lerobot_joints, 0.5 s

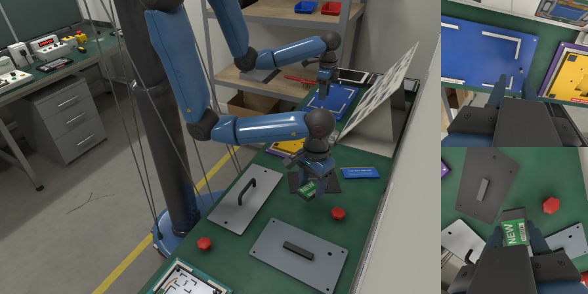R joints 4 3 102 0 -104 -53, 450 -245 873, 0 0 -100, 75 -66 0, 51. L joints 10 10 96 0 -106 -29, 489 286 890, 0 0 -100, -34 -94 0, 34. Torso joints 750. Base. Camera 400 -912 1537, -24 75 -61, 97 24 -9
{"right_j1.pos": 4.3, "right_j2.pos": 2.6, "right_j3.pos": 101.8, "right_j4.pos": -0.2, "right_j5.pos": -104.2, "right_j6.pos": -53.3, "right_grip.pos": 54, "left_j1.pos": 9.8, "left_j2.pos": 9.9, "left_j3.pos": 95.8, "left_j4.pos": 0.0, "left_j5.pos": -105.7, "left_j6.pos": -29.4, "left_grip.pos": 36, "t1.pos": 749.6, "forward.pos": 0.0, "left.pos": 0.0, "turn_left.pos": 0.0}

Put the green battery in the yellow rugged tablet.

{"right_j1.pos": -11.0, "right_j2.pos": 1.9, "right_j3.pos": 104.5, "right_j4.pos": -0.1, "right_j5.pos": -106.3, "right_j6.pos": 10.4, "right_grip.pos": 32, "left_j1.pos": 9.8, "left_j2.pos": 9.9, "left_j3.pos": 95.8, "left_j4.pos": 0.0, "left_j5.pos": -105.7, "left_j6.pos": -29.4, "left_grip.pos": 36, "t1.pos": 749.6, "forward.pos": 0.0, "left.pos": 0.1, "turn_left.pos": 0.0}
